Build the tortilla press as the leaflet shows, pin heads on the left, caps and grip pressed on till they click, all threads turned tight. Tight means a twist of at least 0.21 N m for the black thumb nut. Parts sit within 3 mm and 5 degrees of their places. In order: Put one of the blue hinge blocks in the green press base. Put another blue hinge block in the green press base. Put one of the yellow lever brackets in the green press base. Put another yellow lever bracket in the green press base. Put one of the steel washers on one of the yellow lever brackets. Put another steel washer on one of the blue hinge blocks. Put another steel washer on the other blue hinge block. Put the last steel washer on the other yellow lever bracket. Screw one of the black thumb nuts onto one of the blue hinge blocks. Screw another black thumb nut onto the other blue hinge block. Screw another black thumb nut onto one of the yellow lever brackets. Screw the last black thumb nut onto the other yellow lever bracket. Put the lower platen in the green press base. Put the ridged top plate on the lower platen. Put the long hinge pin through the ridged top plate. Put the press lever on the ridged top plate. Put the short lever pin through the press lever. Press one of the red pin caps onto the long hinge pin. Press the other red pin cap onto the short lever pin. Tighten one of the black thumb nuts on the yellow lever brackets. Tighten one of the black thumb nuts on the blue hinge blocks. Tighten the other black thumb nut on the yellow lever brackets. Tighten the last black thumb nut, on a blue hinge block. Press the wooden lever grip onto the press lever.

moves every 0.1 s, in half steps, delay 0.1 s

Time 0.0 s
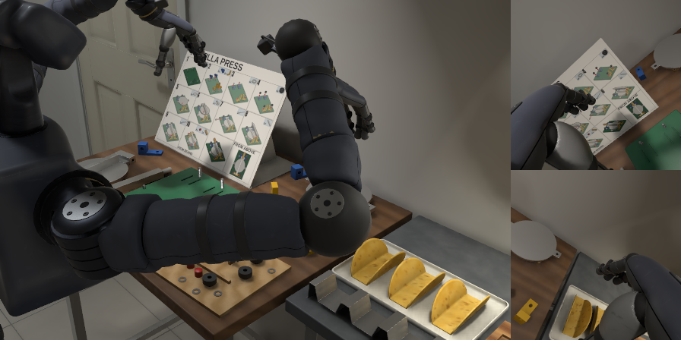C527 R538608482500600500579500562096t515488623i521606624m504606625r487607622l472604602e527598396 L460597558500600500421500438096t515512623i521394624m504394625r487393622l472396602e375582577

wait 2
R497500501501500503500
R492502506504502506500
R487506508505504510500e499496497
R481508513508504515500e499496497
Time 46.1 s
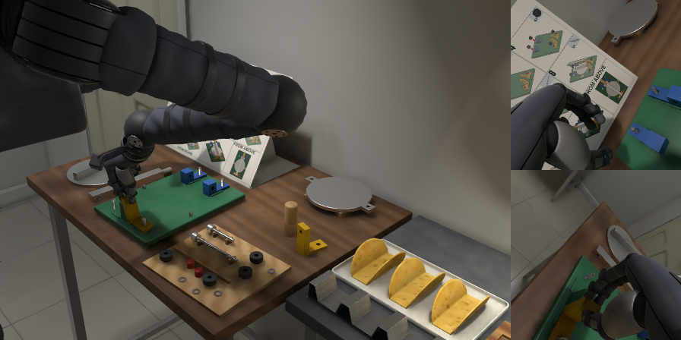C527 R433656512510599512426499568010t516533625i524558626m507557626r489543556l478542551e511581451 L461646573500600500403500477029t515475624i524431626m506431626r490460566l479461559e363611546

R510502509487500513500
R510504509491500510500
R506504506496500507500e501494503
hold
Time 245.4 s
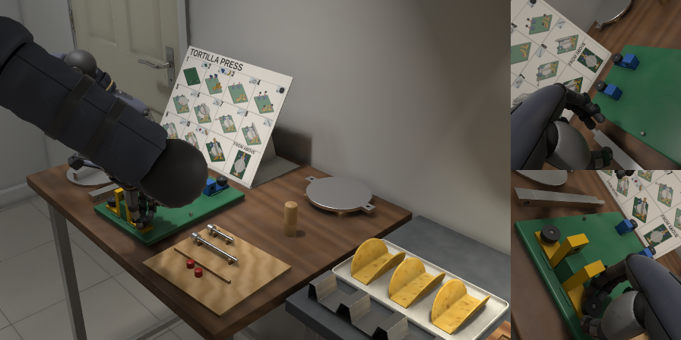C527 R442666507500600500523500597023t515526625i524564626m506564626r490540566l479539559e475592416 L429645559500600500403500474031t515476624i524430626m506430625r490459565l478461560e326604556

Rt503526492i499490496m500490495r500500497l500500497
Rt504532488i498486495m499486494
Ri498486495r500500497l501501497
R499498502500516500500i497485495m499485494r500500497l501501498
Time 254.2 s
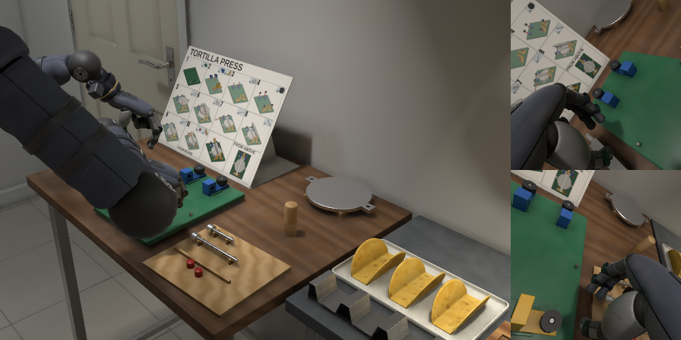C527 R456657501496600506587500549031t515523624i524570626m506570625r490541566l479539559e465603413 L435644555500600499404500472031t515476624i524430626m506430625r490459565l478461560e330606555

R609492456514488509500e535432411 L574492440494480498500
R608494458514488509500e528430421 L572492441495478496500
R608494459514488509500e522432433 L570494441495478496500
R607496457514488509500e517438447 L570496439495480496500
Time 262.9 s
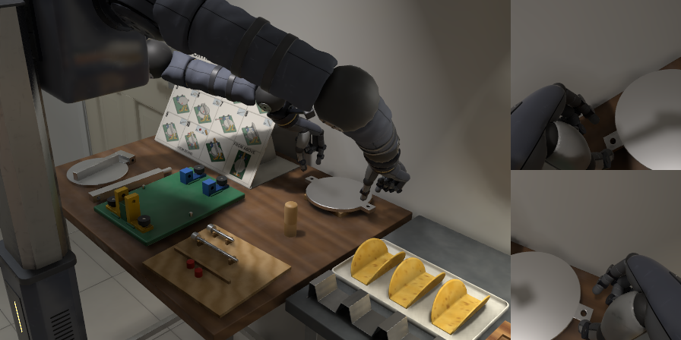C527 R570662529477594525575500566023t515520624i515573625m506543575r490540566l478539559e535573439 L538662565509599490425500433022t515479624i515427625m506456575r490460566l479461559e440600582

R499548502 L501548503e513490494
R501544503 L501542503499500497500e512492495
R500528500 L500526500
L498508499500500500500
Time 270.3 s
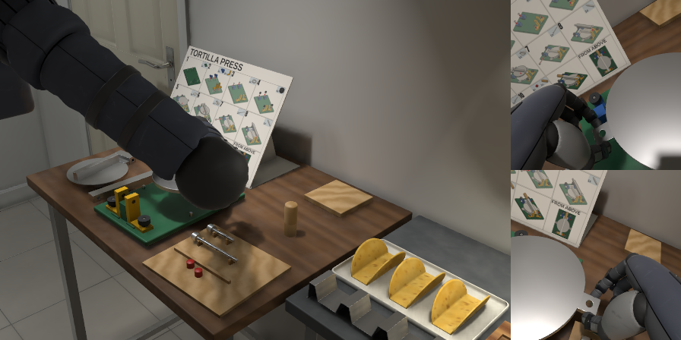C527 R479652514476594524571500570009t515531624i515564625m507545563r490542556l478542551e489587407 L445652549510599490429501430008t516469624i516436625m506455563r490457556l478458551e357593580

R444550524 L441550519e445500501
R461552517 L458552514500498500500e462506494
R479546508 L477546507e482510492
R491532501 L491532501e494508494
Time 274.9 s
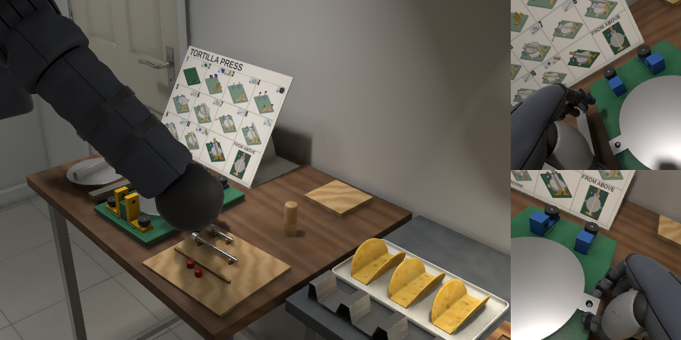C527 R467670519475594523570501572009t515531624i515564625m507545563r490542556l478542551e480601415 L432655553510599490430500428096t515512623i521394624m504394626r487395622l472399604e343591582

Rt500499500i500501500r500499500 L467500531503524503500t500487501m500512500r500511500
Rt499498500i499502500r500499500 L455500542509542505500t500487500i500512500m500513500r500511500l500510503
Rt500497500i500503500 L450498545512554508500t500489500i500512500m500513500r500512500l500512501
Rt500496500i500504500 L450498545514560509500t500488500i500513500m500512500r500511500l500513500
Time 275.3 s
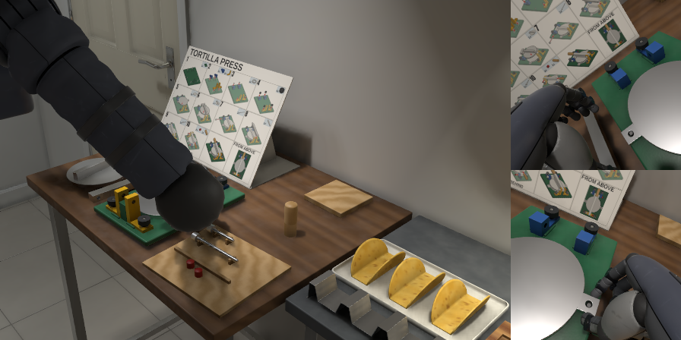C527 R467670519475594523570501572011t515529624i515566625m507545563r490542556l478542551e480601415 L426655558506600492419500442074t515499624i521411625m504407625r488407622l472410609e335584585

R500500500t500496500 L453500541515562507500t500487500i500512500m500512500r500512500l500511500e458432520
R500490500t500496500 L453504540516562503500t500489500i500512500m500512500r500512500l500505500e465434516
R501474498t500497500 L453504540516562501500t500490500i500505500m500511500r500512500l500506500e469440511
R501460496499498497500t500498500m500499504r500499502l500499503 L452506537516562501500t500491500i500505500m500505500r500505500
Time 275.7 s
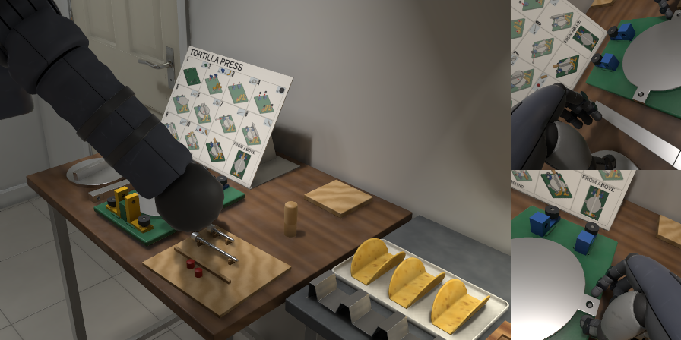C527 R467669519475594523570501572017t515525624i515569625m507545563r490541556l478542551e481601415 L415656568500600503401500484044t515484624i521426625m504423625r488422622l472424609e325569590

R501454496497494495500m500500506r500499506 L455506534515562501500t500497500i500502500m500504500r500505500
R504456493496492494500m500500506r500500505l501498506 L461508529513556498500t500497500
R508464490494490494500m499500506r500500503l501499503 L469508526512548495500t500496499i500503500r500502500
R508470490494490494500m499499505r500500502l501498503 L474510523509542497500t500499500i500501500m500499500
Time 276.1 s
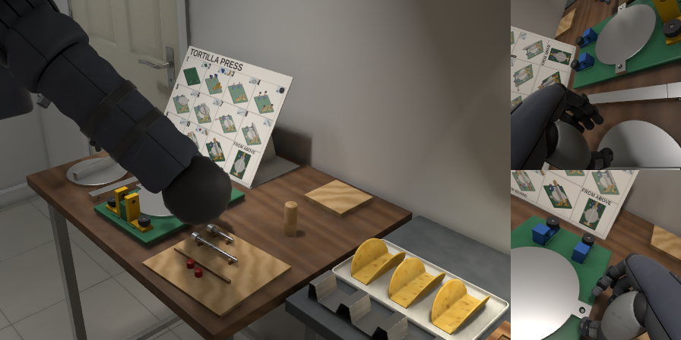C527 R467660518477595521567500574018t515524624i515570625m507544569r490541561l478541554e484597413 L406657575504599513404500528032t515478624i521431625m504430625r488430622l472428609e322558592

R505478491496492494500r500500502l501499503e518478502 L482508517507530498500t500499500i500499500m500500501
R502486492496492494500m500500502r500500502 L487508513505520497500m500500501
R502488494496494494500r500500502l500500502 L489508509505516497500i500499500m500501500
R502488494497494497500r500500502 L487506508505516497500
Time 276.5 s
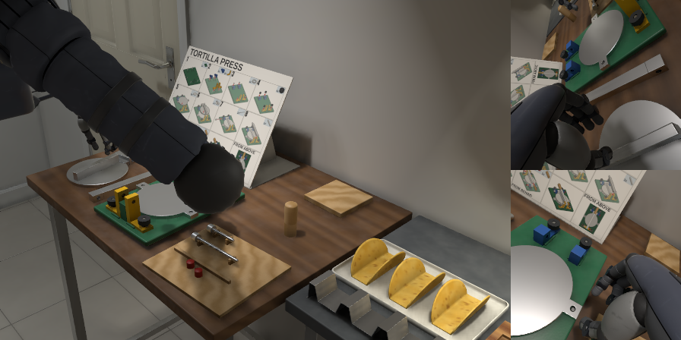C527 R469655516481597516562500578018t515524624i515570625m506543573r490541563l479539558e488592413 L402659580510598517413501549030t515476624i521431625m504430626r488430622l472428609e329549595

R502488494497494497500r500500502l500500501 L487506506503516499500
R502488492497494495500m500500501 L490506505503516499500e492506498
R506484487494490492500 L487514506502518501500e490514497
R510478482492484487500 L487522508504518499500e494516498
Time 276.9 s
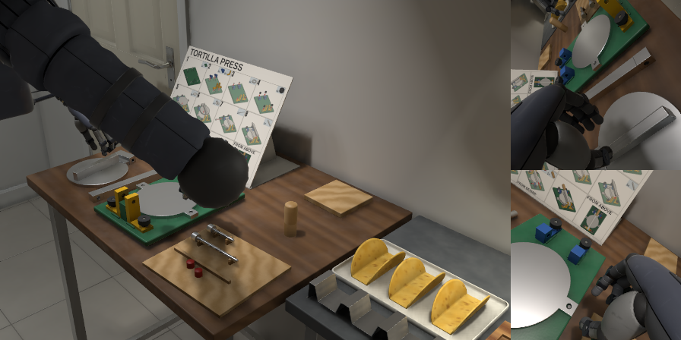C527 R469653514483598513559500581018t515524624i515570625m506543574r490541566l479539559e489590413 L400660581515597519419501559029t515475624i521431625m504431625r488430622l472428609e330548595

R511476480490482484500 L489520507503512499500
R511478478490480484500
R512482477492482487500
R509486478494484487500
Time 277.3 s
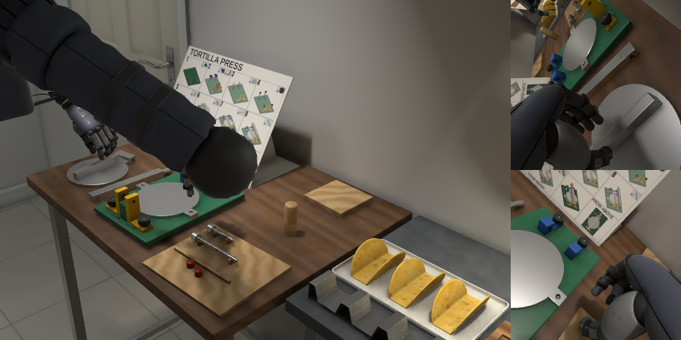C527 R472648510493600505548500588018t515524624i515570625m506543574r490541566l479539560e492585411 L398663583517597519425500566029t515475624i521431625m504431625r488430622l472428609e330550595

R508492482495488490500
R507496485498492493500
R505498491499496497500
hold
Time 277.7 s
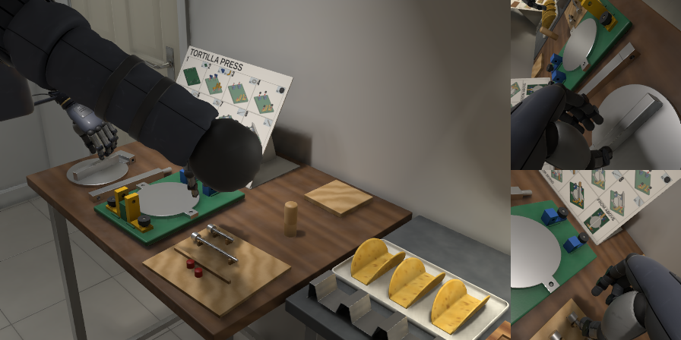C527 R474646506500600501540499592018t515524624i515570625m506543574r490541566l479539560e494581409 L398663583517597519425500566029t515475624i521431625m504431625r488430622l472428609e330550595

hold
hold
hold
L501516498502500501500
L501530498
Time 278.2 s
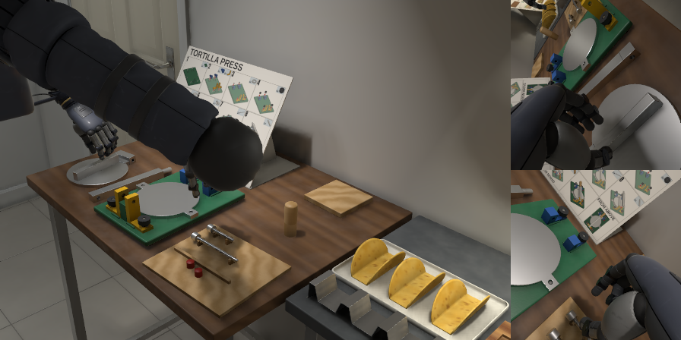C527 R474646505500600500539500592018t515524624i515570625m506543574r490541566l479539560e494581408 L398663583517597519425500566029t515475624i521431625m504431625r488430622l472428609e330550595

L501538498
L500534500501502498500
L500522500
hold
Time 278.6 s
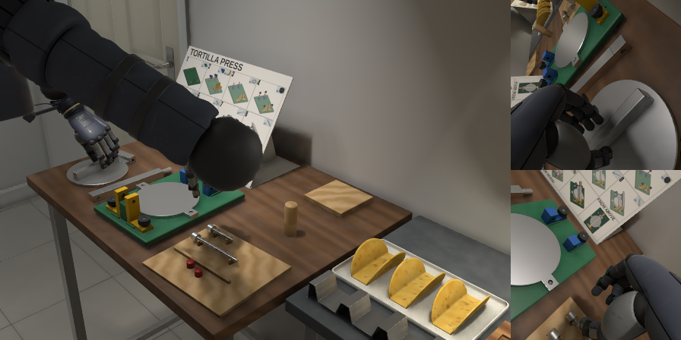C527 R474646505500600500539500592018t515524624i515570625m506543574r490541566l479539560e494581408 L398670582517597519425500566029t515475624i521431625m504431625r488430622l472428609e331557594

hold
hold
hold
Lt500496500i500504500m500504500r500505500l500504500
Lt500495500i500505500m500505500l500505500
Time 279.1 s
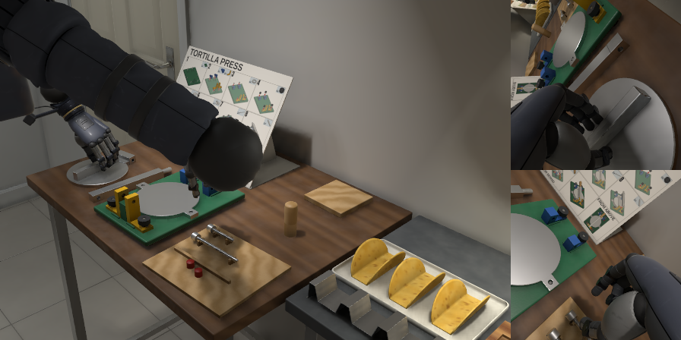C527 R474646505500600500539500592018t515524624i515570625m506543574r490541566l479539560e494581408 L398671582517597520425500567029t515475624i521431625m504431625r488430622l472428609e331558594

Li500505500m500505500r500506500l500505500
Lt500496500i500505500m500505500r500506500l500505500
Lt500496500i500505500m500505500r500506500l500505500
Lt500496500i500505500m500505500r500506500l500505500
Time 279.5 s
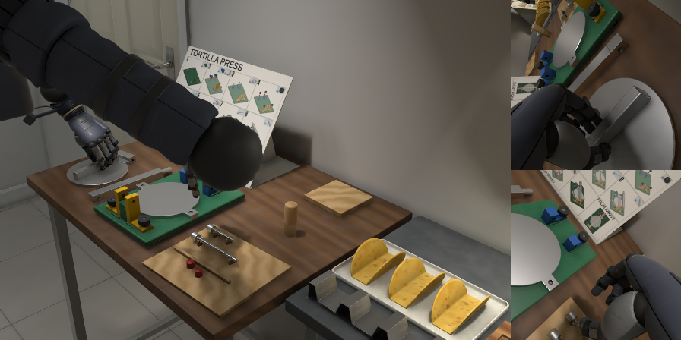C527 R474646505500600500539500592018t515524624i515570625m506543574r490541566l479539560e494581408 L398671582517597520425500567017t515470624i521437625m504438625r488438622l472435609e331558594

Lt500496500i500505500m500505500r500506500l500505500
Lt500501500i500500499m500505500r500506500l500505500
Lt500494498i500504498m500502499l500505500
Lt501481493i499510496m500503497r500503499
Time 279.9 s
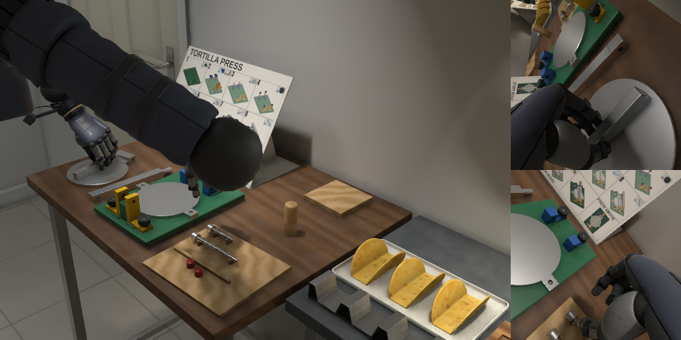C527 R474646505500600500539500592018t515524624i515570625m506543574r490541566l479539560e494581408 L398671582517597520425500567014t515469625i521440625m504442626r487444622l472441609e331558594

Lt503470488i499515495m501506496r500504498
Lt503469486i499515494m501507496r501505498
Lt503470487
Li500516494r501506498
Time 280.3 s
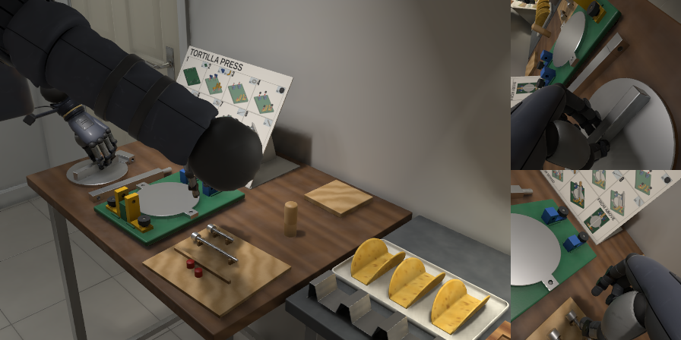C527 R474646505500600500539500592018t515524624i515570625m506543574r490541566l479539560e494581408 L398671582517597520425500567010t516466624i520441625m505442625r487444622l472444609e331558594

Le491510495
Li499516494e484512493
Le485514493
R498500499 Le485508495
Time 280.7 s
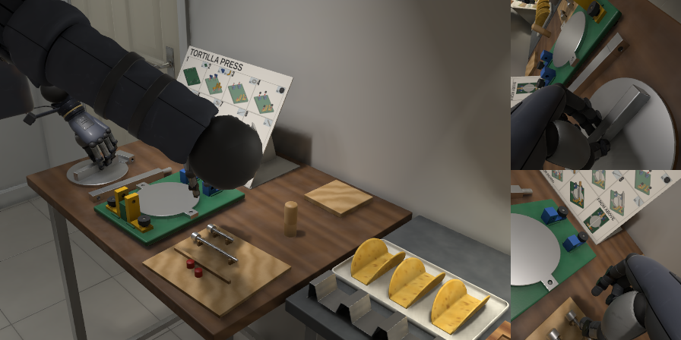C527 R474646505500600500539500592018t515524624i515570625m506543574r490541566l479539560e493580408 L398671582517597520425500567010t516466624i521440625m505442625r487444622l472444609e329559593

Le485512493
Le484512493
Le484512493
Le484512493
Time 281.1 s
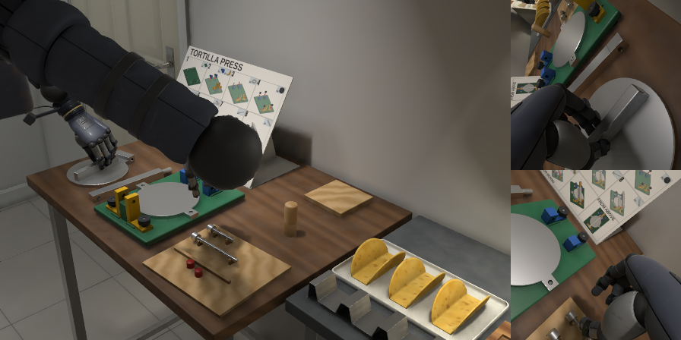C527 R474646505500600500539500592018t515524624i515570625m506543574r490541566l479539560e493581408 L398671582517597519425500567010t516466624i520440625m505442625r487445622l472444609e326561592

Le484514491
Le482514490
Le482514490
Le482514490
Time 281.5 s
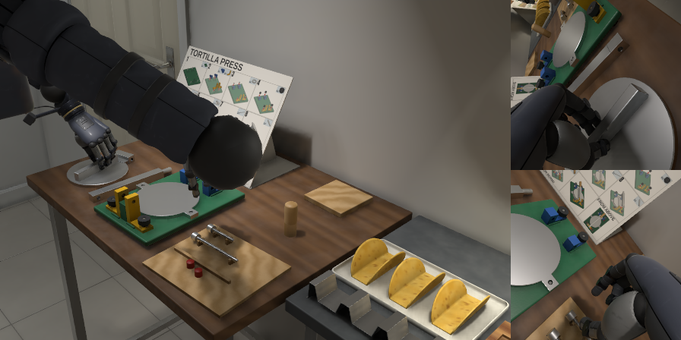C527 R474646505500600500539500592018t515524624i515570625m506543574r490541566l479539560e493581408 L398671582517597519425500567010t516466624i520440625m505442625r487445622l472444609e322564590

Le481518487
Lt501472488e482520486
Le482520486
Le482520486
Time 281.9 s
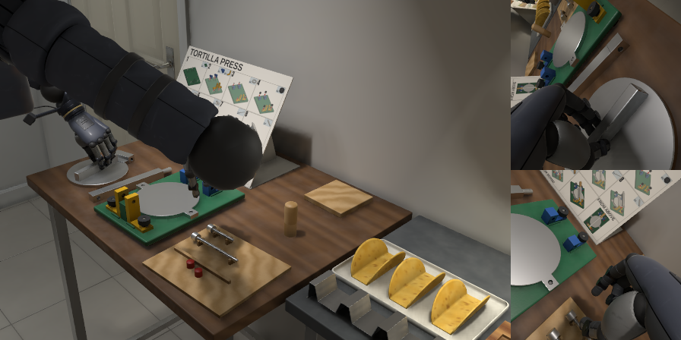C527 R474646505500600500539500592018t515524624i515570625m506543574r490541566l479539560e493581408 L398671582517597519425500567010t516466624i520440625m505442625r487445622l472444609e318568588

Le480522483
Le483524482
Le483522482
Le485522482
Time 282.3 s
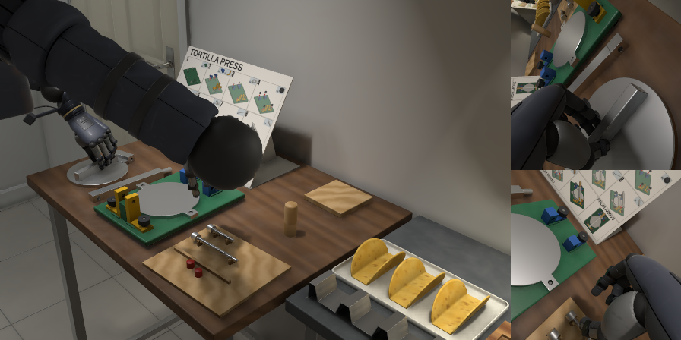C527 R474646505500600500539500592018t515524624i515570625m506543574r490541566l479539560e494581408 L398671582517597519425500567010t516466624i520440625m505442625r487445622l472444609e315572584

Le483524480
Le484526478
Le485528476
Le485530474
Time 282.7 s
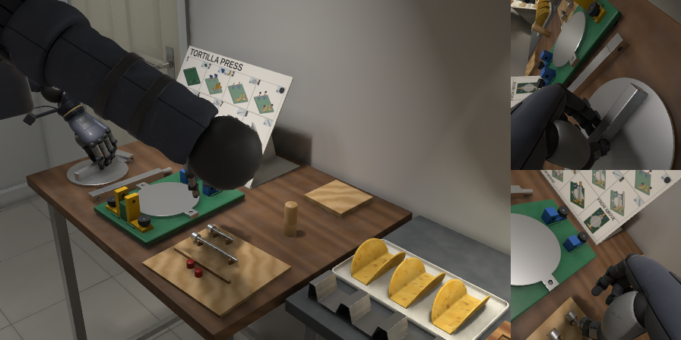C527 R474646505500600500539500592018t515524624i515570625m506543574r490541566l479539560e493581408 L398671582517597519425500567010t516466624i520440625m505442625r487445622l472444609e311578580

Le487528475
Lt500472488m500506498r501506497e491520482
L500498500
L500494500
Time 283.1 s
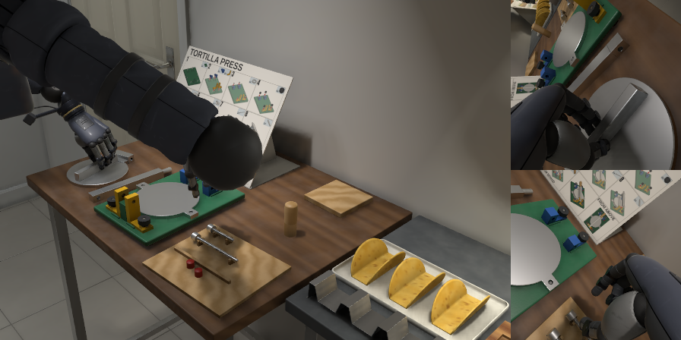C527 R474646505500600500539500592018t515524624i515570625m506543574r490541566l479539560e493581408 L398671582517597519425500566010t516466624i520440625m504442625r487445622l472444609e309583575

L500490500
L500484500
L506476500
L518464504
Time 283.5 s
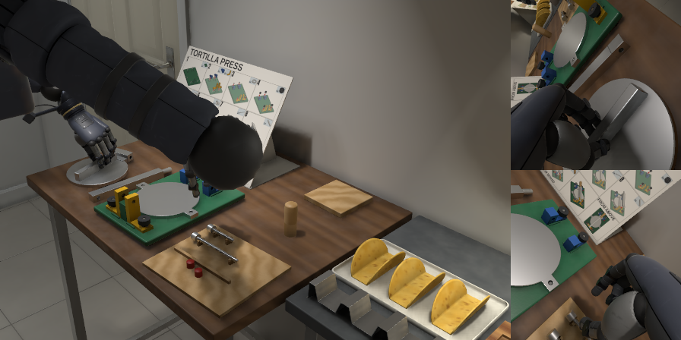C527 R474646505500600500539500592018t515524624i515570625m506543574r490541566l479539560e494581408 L398670583517597519425500567010t516466624i520440625m504442625r487446622l472444609e308583575

L530450504
L550444495502502501500
L564448483501504503500
L571454470501504503500t498472488i500518493
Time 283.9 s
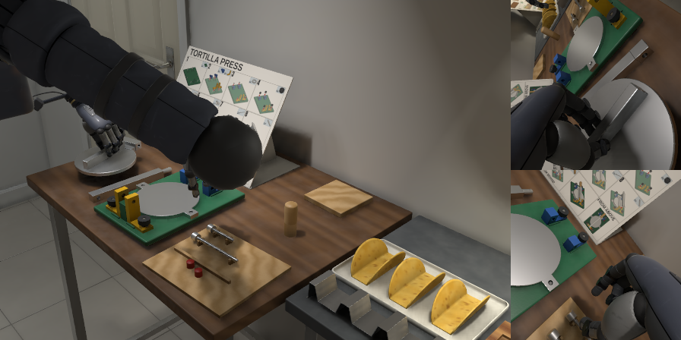C527 R474646505500600500539500592018t515524624i515570625m506543574r490541566l479539560e494581408 L406660582517597520426499567010t516466624i520440625m504442625r487446622l472444609e310581578

L570462460503504503500
L570468453503504503500
L569472451502506501500
L569476449502506501500
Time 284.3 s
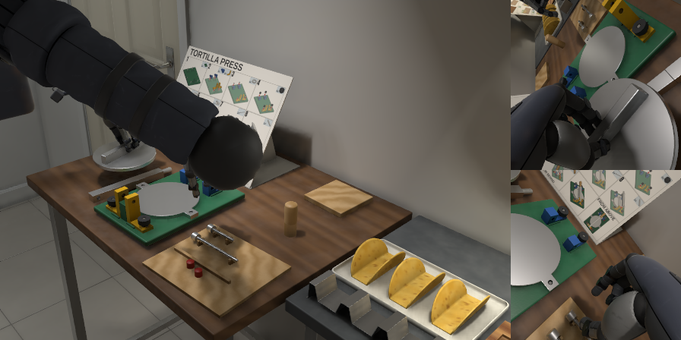C527 R474646505500600500539500592018t515524624i515570625m506543574r490541566l479539560e494581408 L421654574515597521428496570010t516466624i521440625m504442625r487446622l472444609e321587579

L566480446501506503500
L565484441501504503500
L563486441504504501500
L561488436504506501500
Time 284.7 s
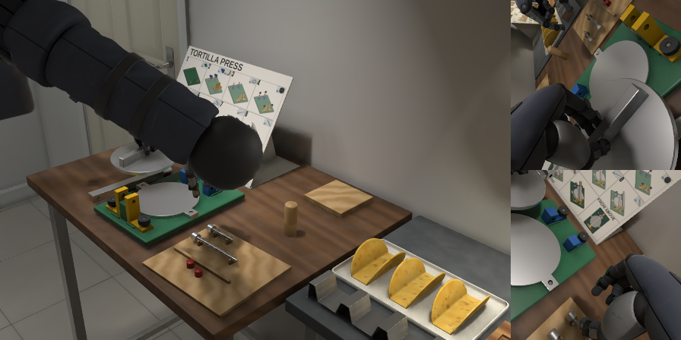C527 R474646505500600500539500592018t515524624i515570625m506543574r490541566l479539560e494581408 L436651563514597521431494572010t516466624i521440625m504442625r487446622l472444609e334594578

L559492435503506503500
L556496432501506503500
L549502432502506501500
L536508434504506501500
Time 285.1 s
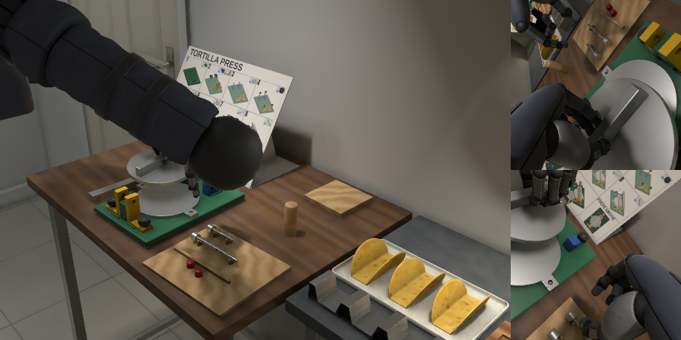C527 R474646505500600500539500592018t515524624i515570625m506543574r490541566l479539560e494581408 L449651549513597523434491575010t516466624i521440625m504442625r487446622l472444609e350601574

L522512440
L504514455
L493512470500502500500
L492504485
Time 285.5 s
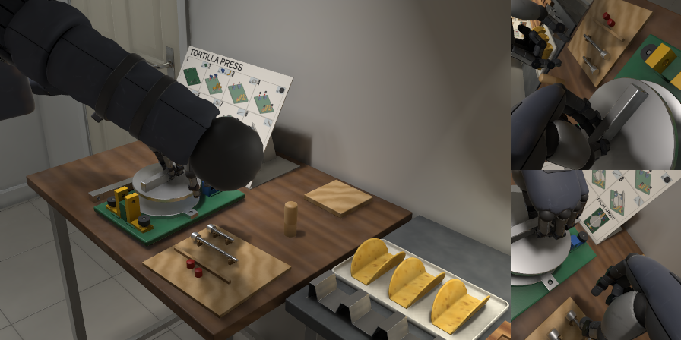C527 R475646505500600500539500592018t515524624i515570625m506543574r490541566l479539560e494581408 L452655538513596524436489576010t516466624i521440625m504442625r487445622l472444609e357606568

hold
hold
hold
hold
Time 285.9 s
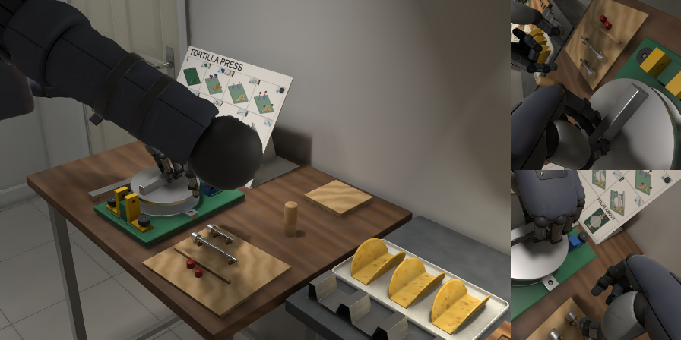C527 R474646505500600500539500592018t515524624i515570625m506543574r490541566l479539560e494581408 L452655537513596524437490577010t516466624i521440626m504442625r487446622l472444609e357606568

Lt497472488i499517493r501506497
hold
hold
L499494497499504502500
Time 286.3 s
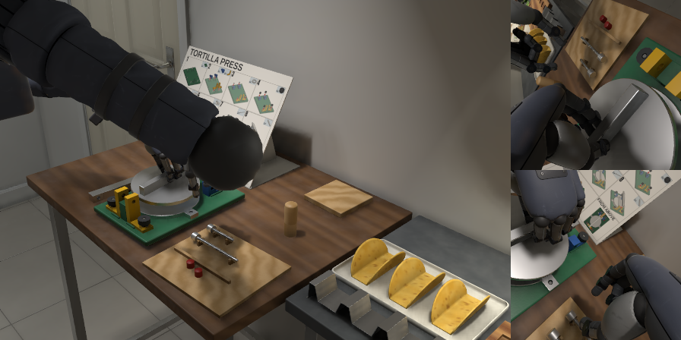C527 R474646505500600500539500592018t515524624i515570625m506543574r490541566l479539560e494581408 L452655537513596524437490577010t516466624i520440625m504442625r488446621l472444609e357606568

L498496499497508503500
L498496499497510503500
L498496499497510503500
hold
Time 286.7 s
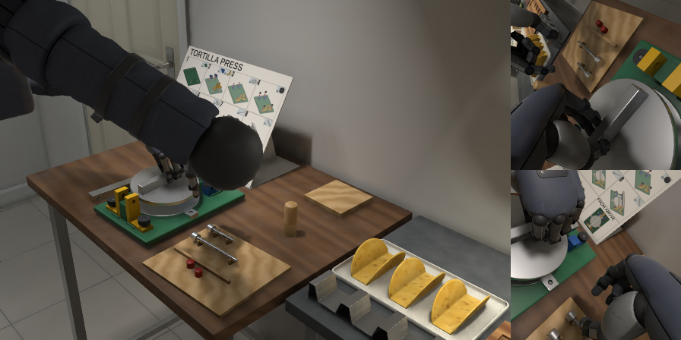C527 R475646505500600500539500592018t515524624i515570625m506543574r490541566l479539560e494581408 L452655537512597521441490580010t516466624i520440625m504442625r488446621l472444609e358605568

L498494499499502502500
hold
hold
L499496497
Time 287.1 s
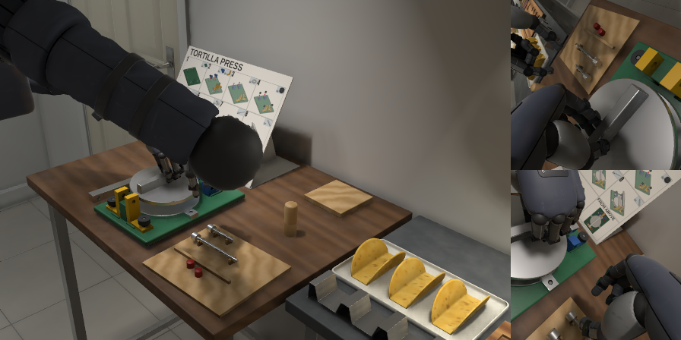C527 R474646505500600500539500592018t515524624i515570625m506543574r490541566l479539560e494581408 L451655537511597520443490582010t516466624i520440625m504442625r488445621l472444609e359605569

L499500497
L499504497
L501506498
L501504498503500499500
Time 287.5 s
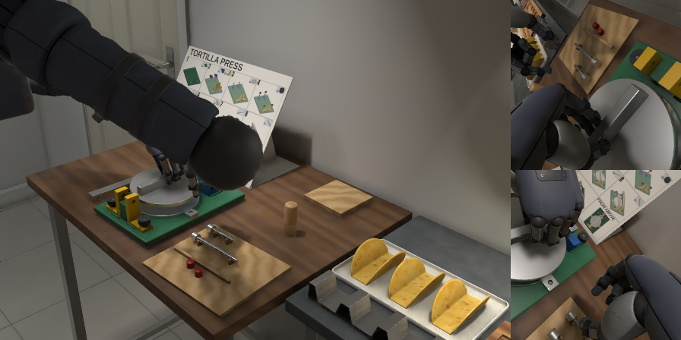C527 R474646505500600500539500592018t515524624i515570625m506543574r490541566l479539560e494581408 L452657537511597520443490582010t516466624i520440625m504442625r488445621l472444609e359605568

L501502498
L502498494500500500500
L501498496498500499500
L499500497497500497500e495496503
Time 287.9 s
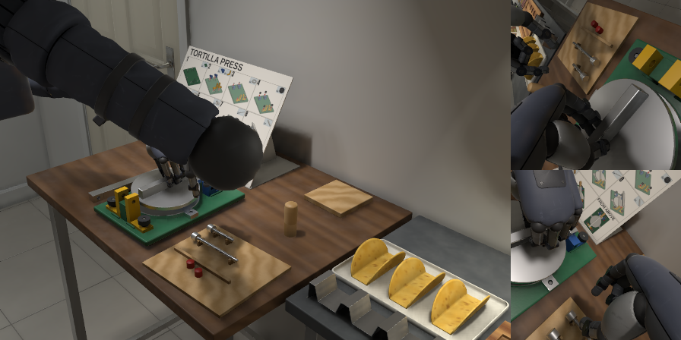C527 R474646505500600500539500592018t515524624i515570625m506543574r490541566l479539560e494581408 L452658536512597521443489582010t516466624i520440625m504442625r488446621l472444609e359606568

L496504501496500494500e486498504
L495506503492500491500e480500502
L494506504490500491500
L497504503494500494500
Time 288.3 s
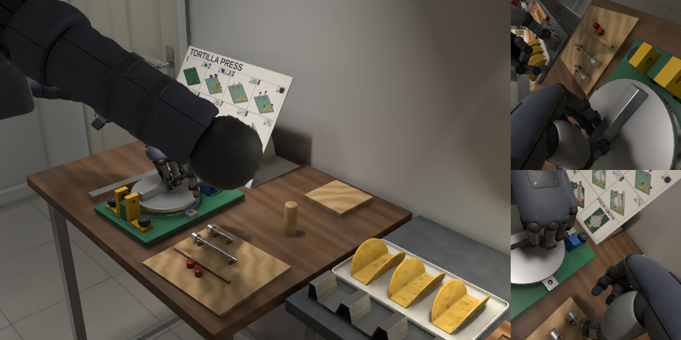C527 R474646505500600500539500592018t515524624i515570625m506543574r490541566l479539560e493581408 L452660536516597516443496582010t516466624i520440625m504442625r488446621l472444609e356606568

L496506501497500497500
L496508499499500497500t496472488
L498506499
L500504500
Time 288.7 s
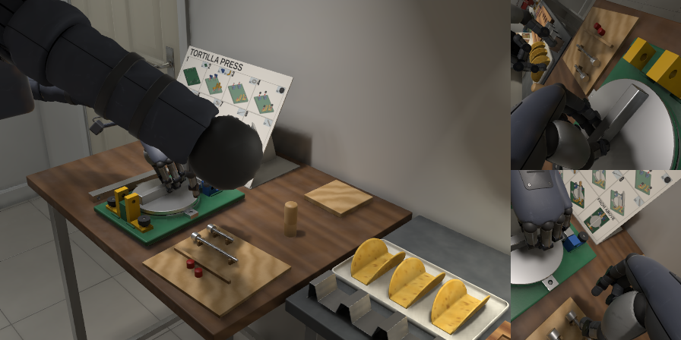C527 R474646505500600500539500592018t515524624i515570625m506543574r490541566l479539560e493581408 L451663537519597514442499582010t515466624i520440625m504442625r488446621l472444609e354606567

hold
L498498499
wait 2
L498500499t498485495i500509497m500503498r501503499
Lt501500500i500501500m500501500r500501500
Lt500501500i500498500m500498500r500498500l500498500
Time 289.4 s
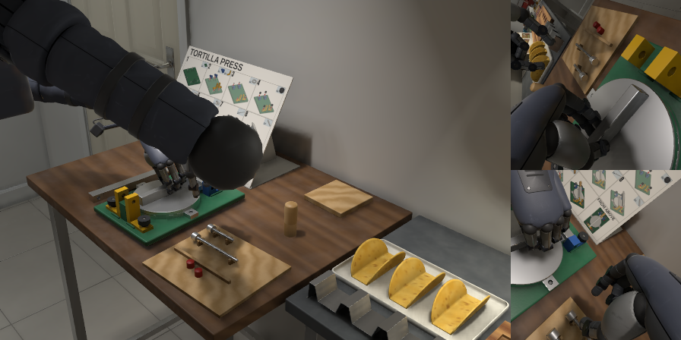C527 R474646505500600500539500592018t515524624i515570625m506543574r490541566l479539560e493581408 L451663537519597514442500582011t515467624i520440625m504442625r488445622l472444609e354607567

Lt500502500i500497500m500497500r500497500l500497500
L498500499t499503500i500496500m500496500r500496500l500495500
Lt499504500i500495500m500494500r500491500l500492500
Li500498500l500492500
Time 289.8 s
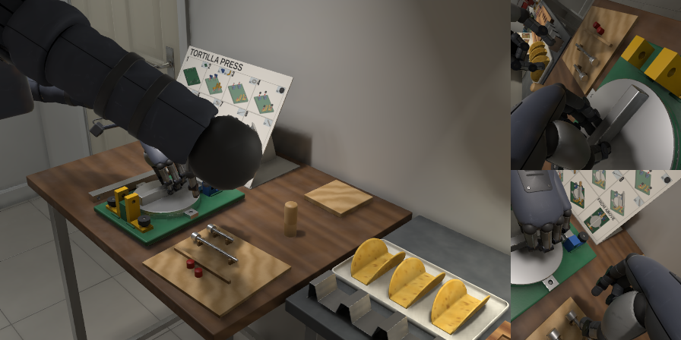C527 R474646505500600500539500592018t515524624i515570625m506543574r490541566l479539560e493581408 L451663537519597514442499582018t516470625i520436626m504438625r488442622l472440609e354607567

L500496500t500501500r500494500
L500472500
L500444500i501500500
L500432500l501499500
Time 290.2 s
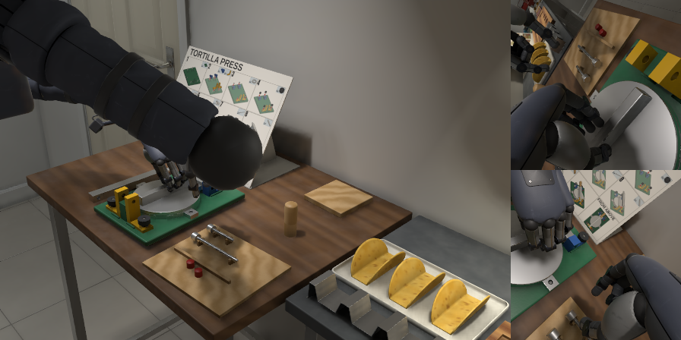C527 R474646505500600500539500592018t515524624i515570625m506543574r490541566l479539560e493581408 L451659537519597514442499582022t515472625i520435626m504435625r488434622l472433609e354606568

L500436500
L500460500
L500486500
hold
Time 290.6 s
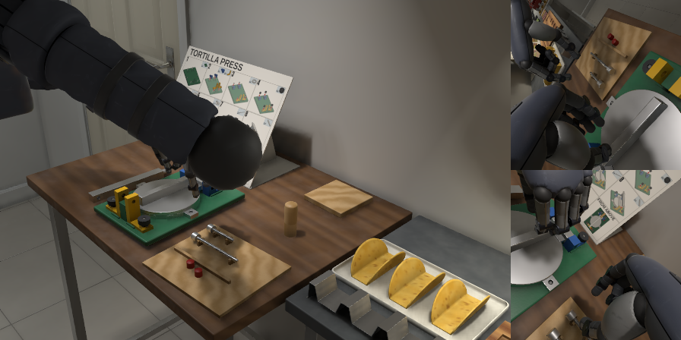C527 R474646505500600500539500592018t515524624i515570625m506543574r490541566l479539560e493581408 L451649537519597514442499582022t515472625i521435626m504434625r488434622l473432609e354604571

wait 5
Lt500501500i500498500m500501500
Lt500509501i499488502m500507496r500505497l500501500
L500500500t499523502i496474502m501521476r501518485l503513495
Lt500534499i496468499m502522459r502526465l506526480
